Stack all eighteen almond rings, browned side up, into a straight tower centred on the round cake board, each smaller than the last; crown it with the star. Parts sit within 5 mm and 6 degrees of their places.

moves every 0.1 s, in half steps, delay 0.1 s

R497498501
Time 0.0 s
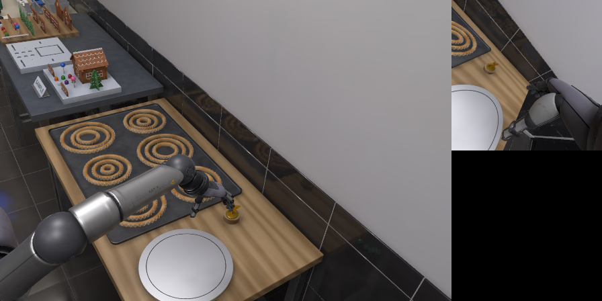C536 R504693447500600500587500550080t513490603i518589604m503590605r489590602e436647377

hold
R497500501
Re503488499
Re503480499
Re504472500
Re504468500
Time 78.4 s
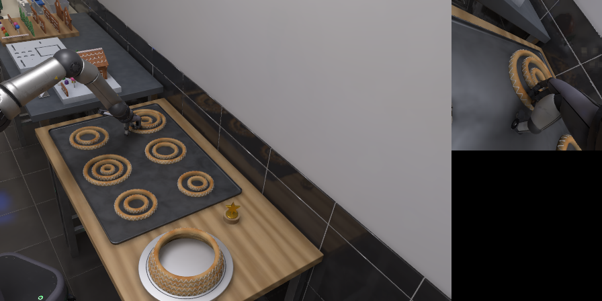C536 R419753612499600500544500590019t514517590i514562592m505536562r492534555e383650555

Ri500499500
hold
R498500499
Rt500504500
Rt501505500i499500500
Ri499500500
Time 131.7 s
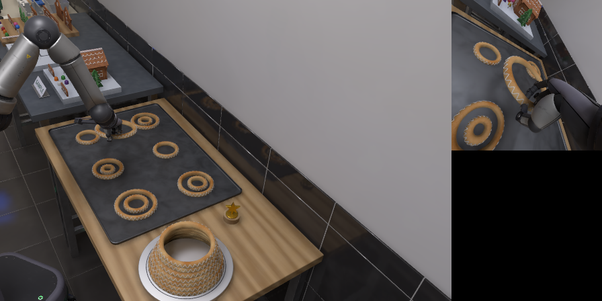C536 R415723557499600501519500598003t514529589i517552592m506538552r492536547e380614528

R609458418498544499500
R607458414499546497500
R605460409499546497500
R600462405501546498500e520506474
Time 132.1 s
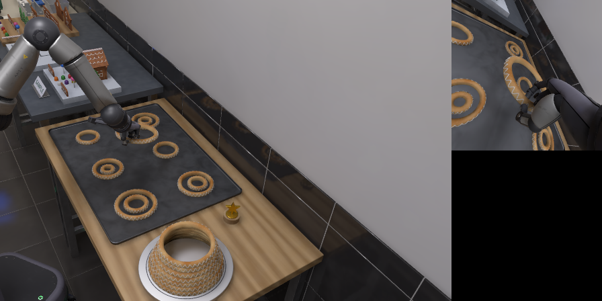C536 R433717544499600500542500591003t514529589i517552592m506538552r492536547e381614524

R594466398500546500500t503509497e525510474
R589468391500546500500e528512473
R582472386498544499500e529514476
R578476381499544497500
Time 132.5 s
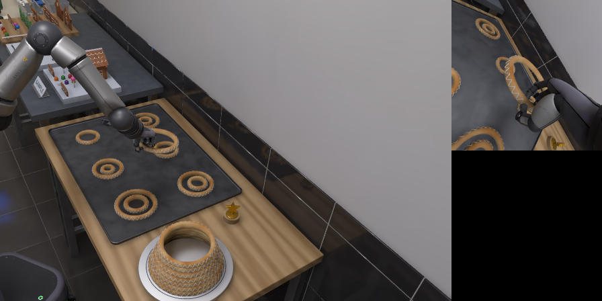C536 R449711528499600501564500577003t515529590i517552592m506538552r492536547e385615520

R570480378499544497500
R564484373501546498500
R555486367500546500500
R548490364500546500500
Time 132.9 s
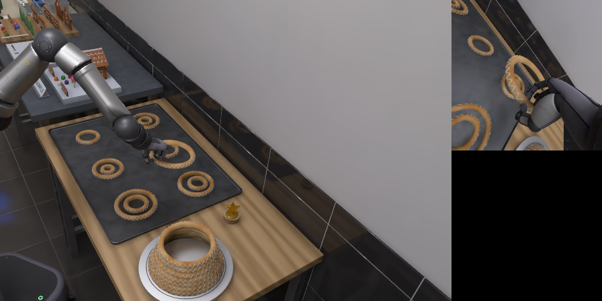C536 R460709508500600501581500559003t515529590i517552592m506538552r492536547e390618516

R542492363498546499500e531528459
R536496361498546499500
R532498361498544499500
R530498360498544499500
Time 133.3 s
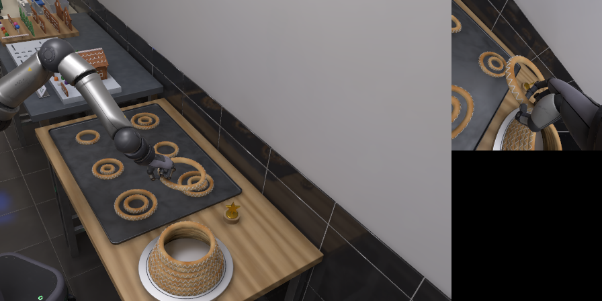C536 R467708486499600501593500537003t515529590i517552592m506538552r492536547e395622510

R530500360499544497500
R530500360499546497500
R529500362499546497500e534550445
R525508375500542500500
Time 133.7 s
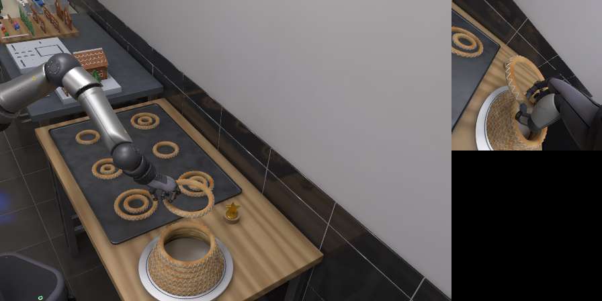C536 R473708464500600501599500513003t515529590i517552592m506538552r492536547e400629503

R518522396500538500500
R507540426498530499500
R494556460
R485562484
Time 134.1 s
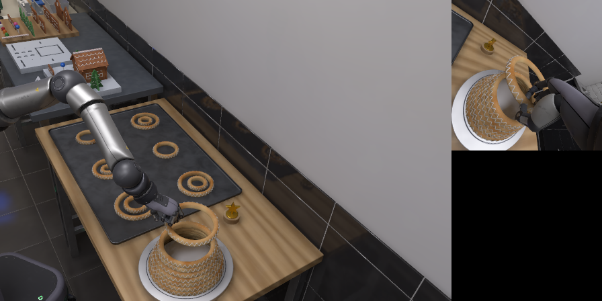C536 R476712448500600501600500493003t515529590i517552592m506538552r492536547e405637496

R484560497
R488550501
R493536501e508522497
R497522503e508520501
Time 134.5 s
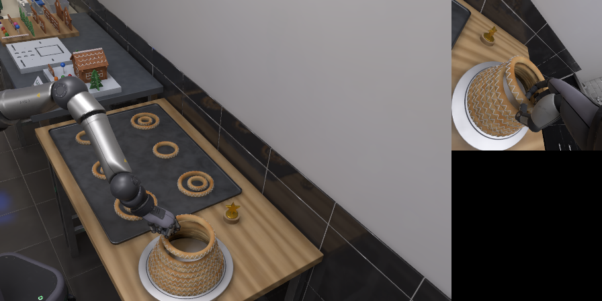C536 R474722446500600500600500491003t515529590i517552592m506538552r492536547e406640493

R497510503
hold
hold
R497498501
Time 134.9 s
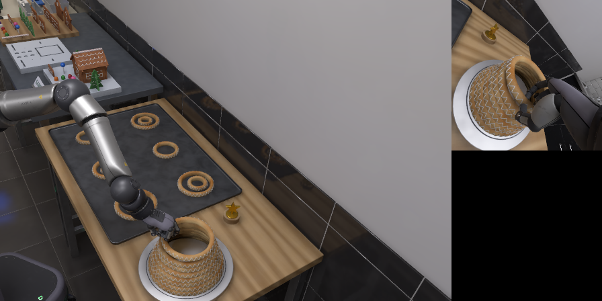C536 R474724447500600500600500491003t516529590i517552592m506538552r492536547e407642494

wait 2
R497504492500494500500t503509496i500489493
R493510486500490500500
R493512486500490500500
Ri502491494
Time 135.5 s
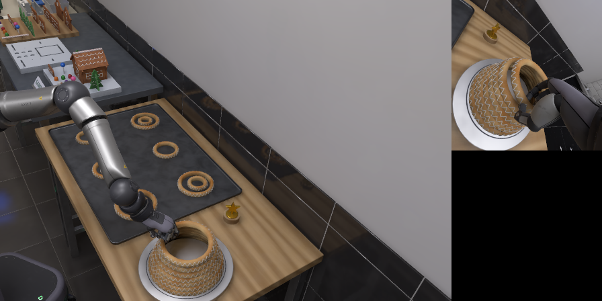C536 R473725445500600500600500494003t517529591i515552591m506538552r492536547e407643493

R497502497501496498500
hold
hold
hold
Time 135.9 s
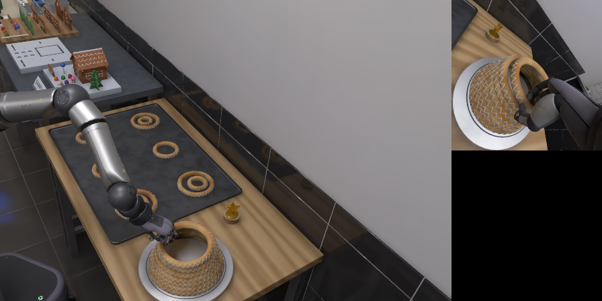C536 R473726444500600500600500497003t517528591i515552591m506538552r492536547e407645491

hold
R501494513500512500500t501508496i502492496
R501490527500522500500i501493496
R502492538500532500500t500507497
R503496541500532500500t500506497i501494496
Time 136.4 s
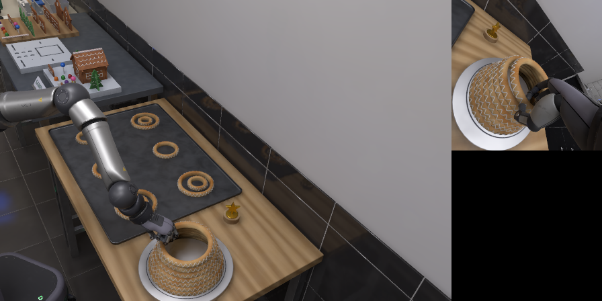C536 R473726445500600501600500492003t517529591i515552591m506538552r492536547e407644492

R501500531500524500500
R501502518i501494497
R499502506
Rt500505498
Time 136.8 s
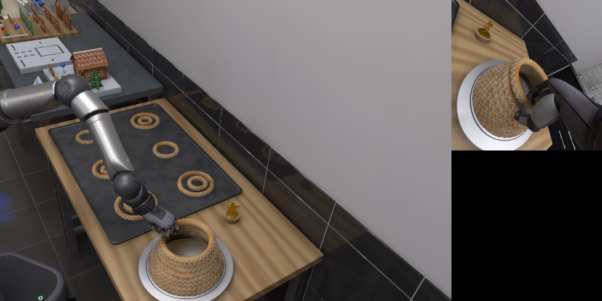C536 R474725451500600501598500478003t517529591i515552591m506538552r492536547e407641498

Ri501495497
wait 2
Rt500503499i500497499
Rt500499500i500499500
R497486501t500498500i500502500
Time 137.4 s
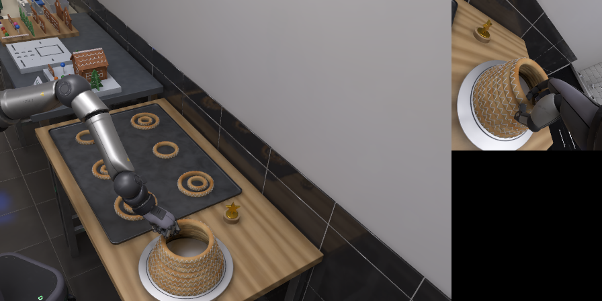C536 R474726451500600501597500477004t517528591i515552591m506538552r492536547e407641498

R497474501t500497500i500503500
R497472501t500496500i500504500
Rt499496500m500499504r500499504
Rt498497500m500500505r500498505
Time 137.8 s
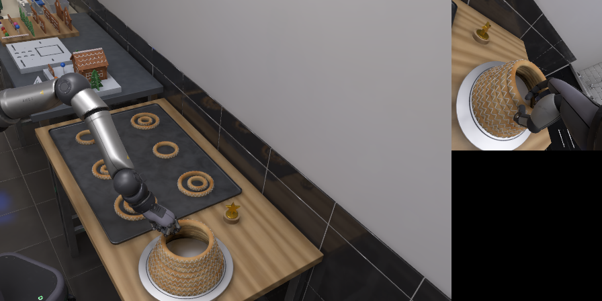C536 R474723451501600501597500477008t516525591i515555591m506538552r492536547e406640499

Rm500500506r500498506
R499498502m500500505r500499504
Rm500500504r500500503
R498496504t499498500i499502501m500500503r500500502
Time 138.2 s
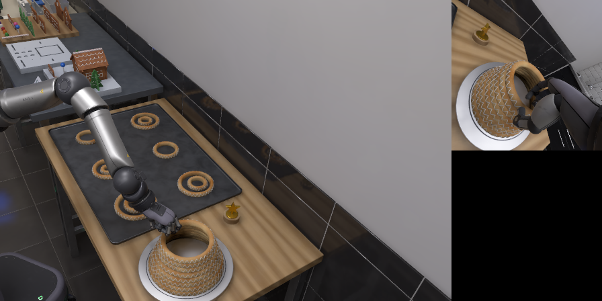C536 R474722451500600501597500477011t515523591i515556591m506537559r492534553e406640499

R494484504
R489472510
R471470524500488500500e483464512
R454476543500474500500
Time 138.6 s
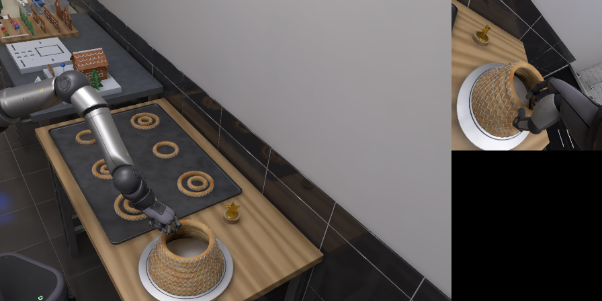C536 R473721451500600501597500477014t514521591i514558592m506537562r492534555e406639500

R440488554500462500500
R435498561500456500500
R433506562500452500500
R433510562500452500500e488482521
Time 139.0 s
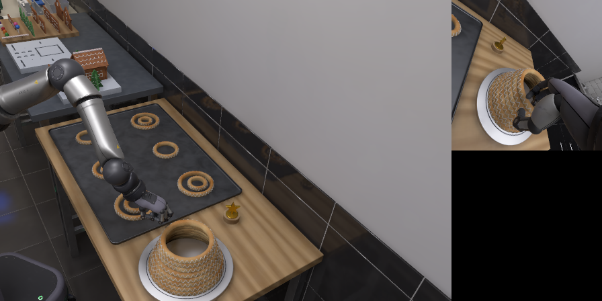C536 R466718458500600500600500494014t514521591i514558592m506537562r492534555e402631502

R434516560500450500500e492490523
R436522559500452500500
R436530559500452500500
R439534558500452500500
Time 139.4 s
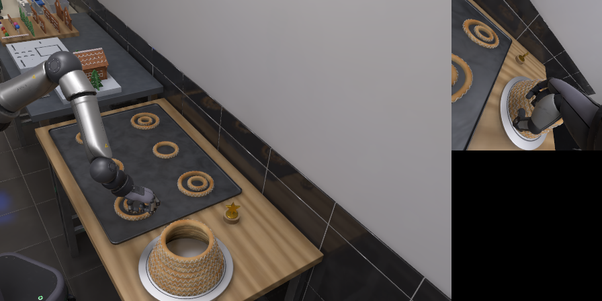C536 R455721468500600500598500520014t514521591i514558592m506537562r492534555e400628505

R440540556500450500500
R443544553500450500500
R444548552500450500500
R445550550500452500500
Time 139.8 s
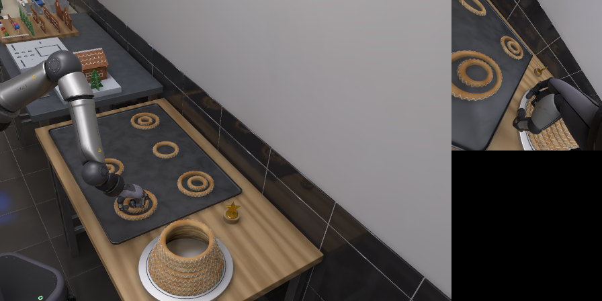C536 R446727477500600500589500546014t514521591i514558592m506537562r492534555e400628505

R445554550502452501500
R448558547502452501500
R454564543500452500500
R462566536500456500500e521538472
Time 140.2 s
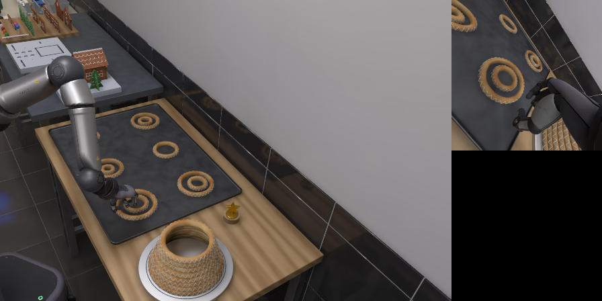C536 R438736484500600501574500568014t514521591i514558592m506537562r492534555e402632503

R473562525500468500500
R482550516
R490532508
hold
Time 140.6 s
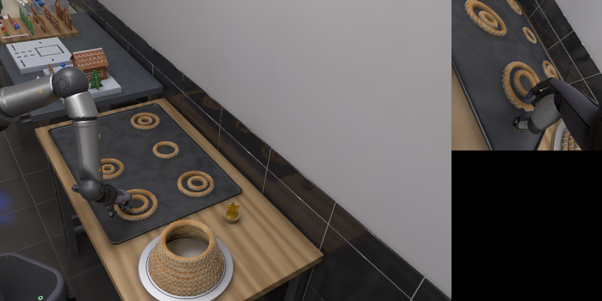C536 R433746489500600501559499581014t514521591i514558592m506537562r492534555e405637499

hold
hold
hold
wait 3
R500510504
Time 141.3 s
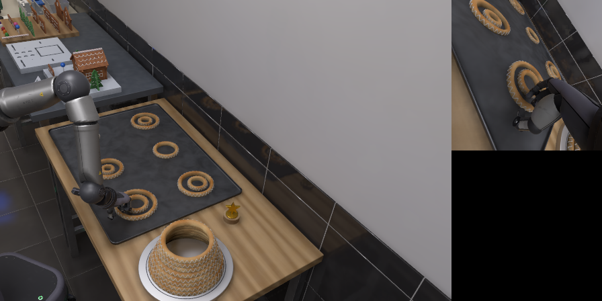C536 R432748489500600501558499581014t514521591i514558592m506537562r492534555e406639499

R503522508498500499500
R511522518
R518512528
R516500527
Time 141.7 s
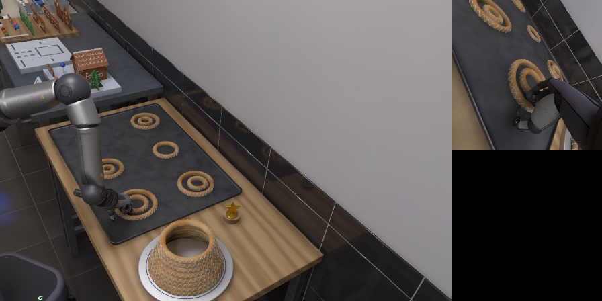C536 R433751491500600500558500581014t514521591i514558592m506537562r492534555e406640498

R508492517
R495492498
R486496483
R485512480
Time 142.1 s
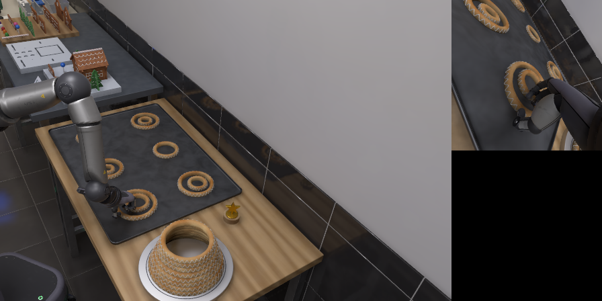C536 R435750493500600500558500581014t514521591i514558592m506537562r492534555e406640499

R489524486
R495524496
hold
hold
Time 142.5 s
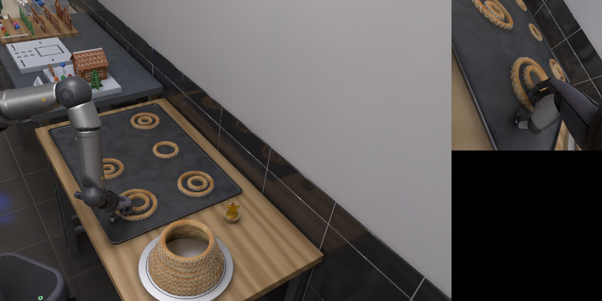C536 R433753490500600500558500581014t514521591i514558592m506537562r492534555e407642497

hold
hold
Rt501505500i501495500
hold
Ri500497500
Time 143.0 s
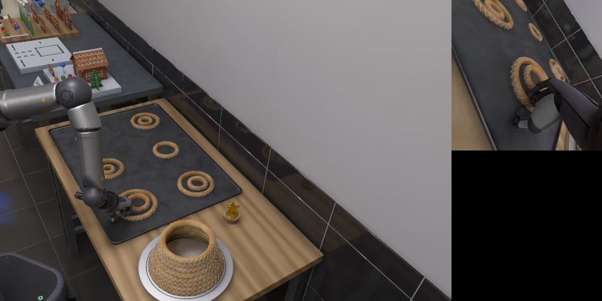C536 R433753491501600500558500581011t514523591i515556591m506537562r492534555e407643497

Ri499502500
hold
Rt500502500
Rt500502500
Rt500502500
Rt500502500
R497500501
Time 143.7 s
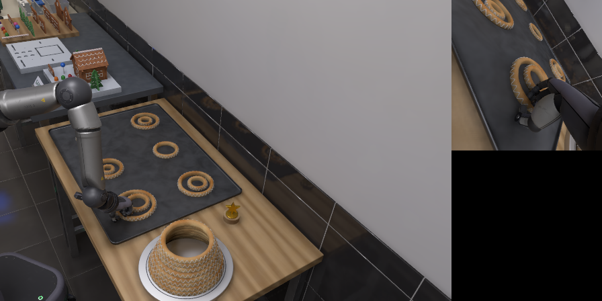C536 R433754490500600500558500581006t515528590i514556591m506537562r492534555e407643497

hold
Rt500501500
Rt500499499i500498500
Rt501503498i501494499m500500498r500500498
Rt501507496i502491497m500500497
Rt501508496i502492496r500500497
R497492501t501509496i501492497m500500497
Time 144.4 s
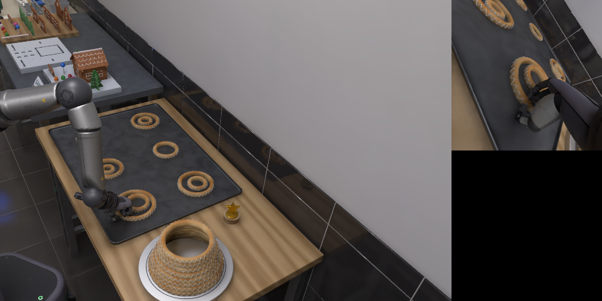C536 R433754490500600500558500581003t515529589i515553590m506537560r492534553e407643497

R499480502r500500498
R499460502m500500497r500500498
R499436502t501509496i502491496r500500498e480454524
R505410494500506500500m500500498r500500498e472440533
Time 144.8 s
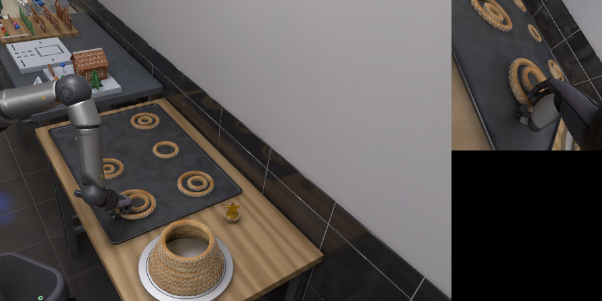C536 R433750490500600500558500581003t515530590i515553591m506537557r492534551e407641498

R517386481500518500500t501509496i502490495m500500498r500500498e463430538
R534376463500530500500
R551378444500536500500m500500498r500501498
R563386432500540500500
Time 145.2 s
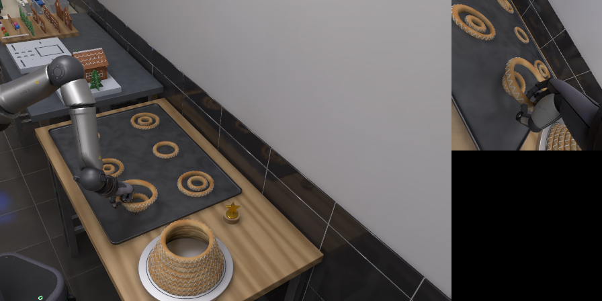C536 R437733487500600500566500575003t514530590i516553592m506537554r492534549e402631504

R572392423500542500500
R577398416500542500500
R581406412500542500500t502509496m500501499r500501499
R587420405500542500500e514518473
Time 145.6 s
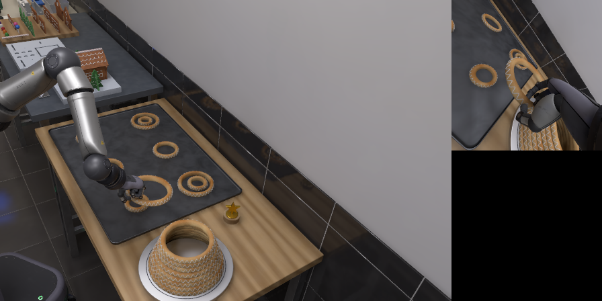C536 R448716474500600500581500558003t514530590i516553592m506537553r492535547e399627507

R593436401500542500500e523532458
R597456397501542498500
R598474395501542498500
R593492400499540497500
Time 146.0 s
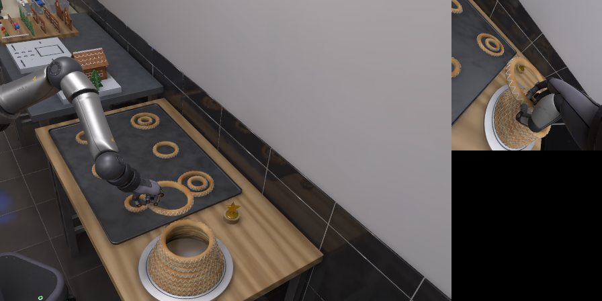C536 R463707458499600500592501538003t514530590i516553592m506538552r492536547e402631502

R586508407499536497500
R562528429499530497500
R529550456499520497500
R503562479
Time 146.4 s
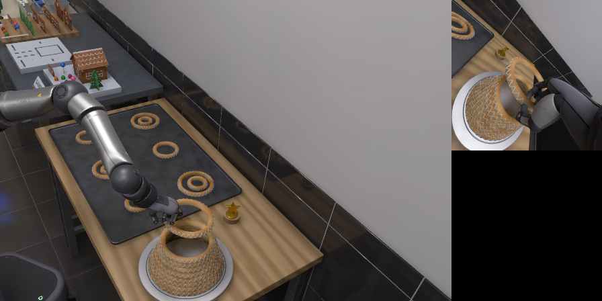C536 R476708444499600500598501520003t514530590i516553592m506538552r492536547e407643491

R490562493
R490552498500502500500
R493538501500502500500
R496526500
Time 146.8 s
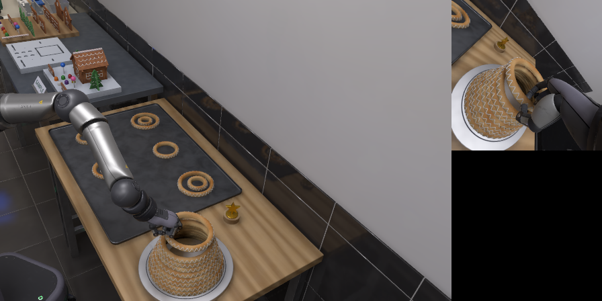C536 R476718442500600500598500517003t514530590i516553592m506538552r492536547e408647489

hold
hold
hold
hold
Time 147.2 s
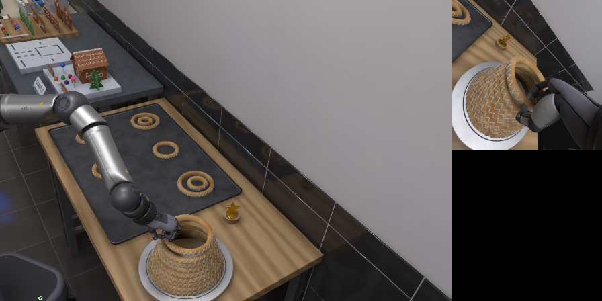C536 R475721442500600500599500517003t514529590i516553591m506538552r492536547e408649488

Rt503509496
hold
R498498504
hold
hold
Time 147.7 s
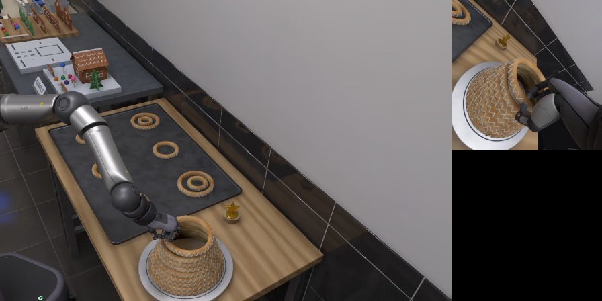C536 R475721442500600500599500517003t516529590i516553591m506538552r492536547e408649488

hold
R495504496500494500500
R493510490500490500500
R494512489
hold
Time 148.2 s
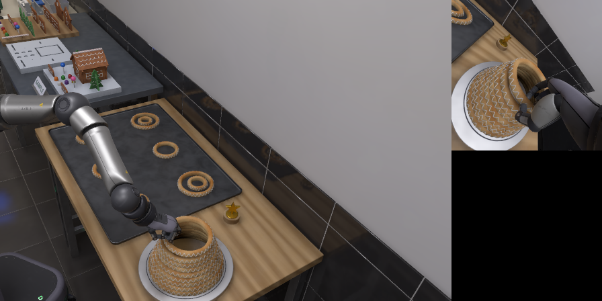C536 R475721442499600500598501519003t516529590i516552591m506538552r492536547e408650487

hold
hold
hold
R497498507501504498500
R496498509500508500500
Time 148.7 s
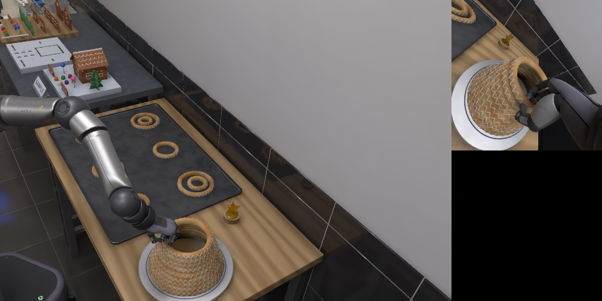C536 R475722441499600500598501521003t516529591i516552591m506538552r492536547e408651486

R497498512
R497496507
hold
hold
